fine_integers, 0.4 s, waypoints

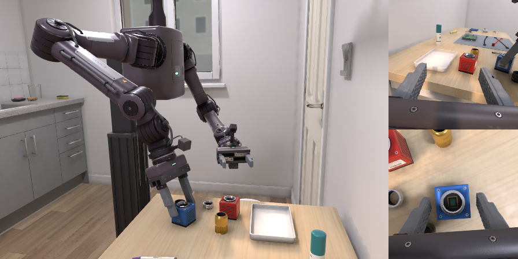R 290 -527 843, 38 -13 -92, -34 -94 0, 64. L 403 -284 882, 27 -96 0, -96 -27 0, 74. Camera 507 -1215 1187, -25 95 -20, 97 25 -3
29036,-52686,84274,29657,-5279,6177,6370,40311,-28420,88193,14108,-10721,14095,7357

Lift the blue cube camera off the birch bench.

29045,-52651,84155,29593,-5237,6169,2370,40280,-28385,88212,14103,-10719,14097,7358
